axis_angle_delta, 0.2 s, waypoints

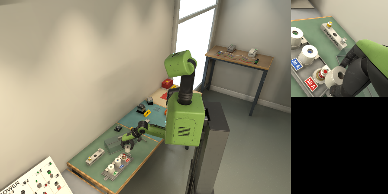R 375 -192 104, 0 -1 -100, 99 -11 0, 22, tips 15 20 124, 15 70 125, 7 44 63, -10 42 56. Base. Camera 159 895 1219, 8 -84 -53, -99 -10 2

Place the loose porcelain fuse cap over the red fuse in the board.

position: 2.0 1.5 -0.1; rotation: 0.14 -0.12 0.98 2.6; gripper: 0.7; thumb: 0.2 2.2 -0.5; index: 0.3 -2.0 -0.6; middle: 0.0 0.0 0.0; ring: 0.0 0.0 0.0
base: 0.0 0.0 0.0
